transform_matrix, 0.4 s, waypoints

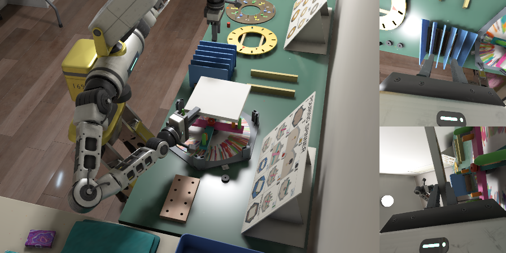R 343 -63 162, 44 90 -1, -1 -1 -100, 15. L 343 345 223, 0 0 -100, -7 -100 0, 41. Base. Camera 611 -1177 1227, -18 69 -70, 98 21 -5
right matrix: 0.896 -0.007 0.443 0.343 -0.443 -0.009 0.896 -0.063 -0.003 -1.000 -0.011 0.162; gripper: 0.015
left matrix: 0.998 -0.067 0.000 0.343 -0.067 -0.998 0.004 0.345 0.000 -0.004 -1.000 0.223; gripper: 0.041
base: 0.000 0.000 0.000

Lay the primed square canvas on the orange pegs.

right matrix: 0.897 -0.004 0.442 0.327 -0.442 -0.002 0.897 -0.087 -0.003 -1.000 -0.003 0.129; gripper: 0.010
left matrix: 0.998 -0.068 0.000 0.343 -0.068 -0.998 0.005 0.345 0.000 -0.005 -1.000 0.223
